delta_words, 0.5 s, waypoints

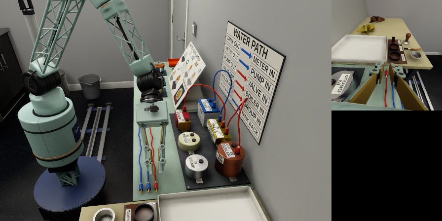R -37 617 564, 7 64 -77, -100 6 -4, 20. Camera 701, 0 55 84, 100 0 0

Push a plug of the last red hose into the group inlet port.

R left 1 down 57 near 1 tipnear 5 ccw 4 tipleft 4
